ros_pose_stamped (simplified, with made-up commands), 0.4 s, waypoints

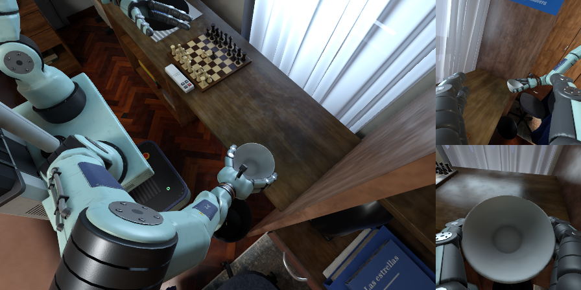R 472 -443 875, 80 19 -56, 19 -98 -6, 146, tips 0 -87 177, 15 81 179, -15 81 180. L 489 31 1122, 27 -96 -7, -87 -28 42, 152, tips 0 92 177, 15 -91 178, -15 -91 178. Camera 221 -578 1628, 24 33 -91, 79 -61 -1
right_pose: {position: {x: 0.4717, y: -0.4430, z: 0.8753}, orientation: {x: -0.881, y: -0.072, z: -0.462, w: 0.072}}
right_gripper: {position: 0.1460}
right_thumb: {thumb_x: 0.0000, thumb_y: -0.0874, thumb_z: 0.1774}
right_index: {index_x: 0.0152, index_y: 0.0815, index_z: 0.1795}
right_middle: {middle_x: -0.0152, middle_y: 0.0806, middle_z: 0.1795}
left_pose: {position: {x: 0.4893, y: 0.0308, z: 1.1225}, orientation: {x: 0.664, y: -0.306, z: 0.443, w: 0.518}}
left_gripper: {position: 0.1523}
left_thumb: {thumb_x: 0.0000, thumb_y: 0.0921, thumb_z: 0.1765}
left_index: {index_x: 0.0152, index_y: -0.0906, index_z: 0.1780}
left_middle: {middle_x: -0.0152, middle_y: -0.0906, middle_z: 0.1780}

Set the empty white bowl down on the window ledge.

right_pose: {position: {x: 0.6159, y: -0.3953, z: 0.8790}, orientation: {x: -0.876, y: -0.133, z: -0.456, w: 0.080}}
right_gripper: {position: 0.1307}
right_thumb: {thumb_x: 0.0000, thumb_y: -0.0666, thumb_z: 0.1836}
right_index: {index_x: 0.0152, index_y: 0.0595, index_z: 0.1841}
right_middle: {middle_x: -0.0152, middle_y: 0.0541, middle_z: 0.1843}
left_pose: {position: {x: 0.4890, y: 0.0307, z: 1.1226}, orientation: {x: 0.664, y: -0.306, z: 0.443, w: 0.518}}
